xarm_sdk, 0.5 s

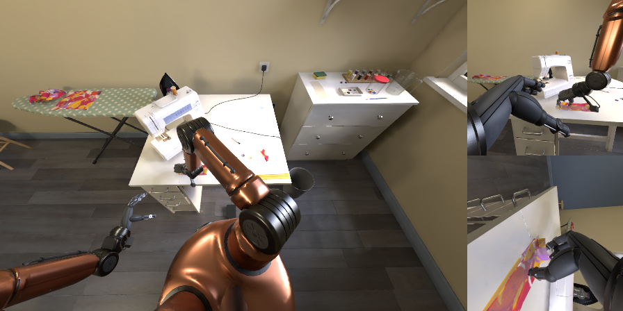R 574 -173 21, 39 -36 -85, 74 67 6, 27, tips 13 12 105, 13 66 106, 6 36 62, -9 33 55. L 427 53 182, 0 -84 -54, -90 24 -37, 81, tips 13 10 103, 18 -89 104, 3 -89 105, -11 -90 102. Camera 31 -52 841, 40 -41 -82, -72 -70 0
right.set_servo_cartesian([573.8, -173.4, 20.6, 175.9, 31.5, 129.7])
right.set_gripper_position(281)
right.move_thumb(12.6, 12.0, 105.1)
right.move_index(12.7, 66.0, 105.9)
right.move_middle(5.6, 36.3, 61.9)
right.move_ring(-8.5, 33.3, 55.3)
left.set_servo_cartesian([426.7, 52.6, 181.6, -145.8, -49.2, -132.2])
left.set_gripper_position(850)
left.move_thumb(12.6, 10.3, 103.3)
left.move_index(17.8, -89.0, 104.3)
left.move_middle(3.3, -89.5, 105.3)
left.move_ring(-10.6, -90.1, 102.1)

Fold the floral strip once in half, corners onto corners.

right.set_servo_cartesian([616.1, -135.6, 20.6, 175.2, 33.8, 128.9])
right.set_gripper_position(314)
right.move_thumb(12.6, 9.7, 104.3)
right.move_index(12.1, 68.6, 104.8)
right.move_middle(5.6, 36.4, 62.0)
right.move_ring(-8.6, 33.3, 55.4)
left.set_servo_cartesian([426.7, 52.5, 181.6, -145.8, -49.2, -132.1])
